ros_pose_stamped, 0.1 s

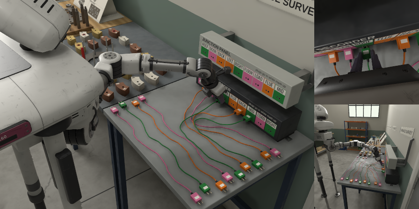R 911 -50 49, 49 -8 -87, -15 -99 0, 24. Base. Camera -122 -757 941, 54 58 -60, 73 -68 0
pose: {position: {x: 0.9111, y: -0.0503, z: 0.0491}, orientation: {x: 0.963, y: -0.075, z: 0.259, w: 0.020}}
gripper: {position: 0.0239}
base: {forward: 0.0000, left: 0.0000, turn_left: 0.000}

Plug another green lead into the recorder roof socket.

pose: {position: {x: 0.9219, y: -0.0520, z: 0.0470}, orientation: {x: 0.962, y: -0.075, z: 0.263, w: 0.019}}
gripper: {position: 0.0000}
base: {forward: -0.0001, left: 0.0000, turn_left: 0.000}
